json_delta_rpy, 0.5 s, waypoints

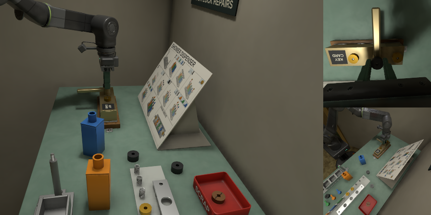R 595 347 112, 0 -1 -100, -5 100 -1, 27. Camera 551 -613 498, 25 86 -45, 97 -24 8

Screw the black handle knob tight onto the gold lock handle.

{"arm": {"position": {"x": 0.0, "y": -0.3, "z": 0.6}, "rotation": {"roll": 0.4, "pitch": -0.2, "yaw": -61.9}, "grip": 0.00}}
